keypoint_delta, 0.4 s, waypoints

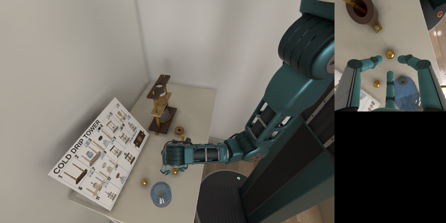R -18 687 335, 0 100 0, 18 0 -98, 42, tips 0 -29 152, 25 14 153, -25 15 152. Base. Camera 1474, -5 70 71, 100 7 0

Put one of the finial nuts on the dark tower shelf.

R502535502501499505503499497t500500500i500500500m500500500
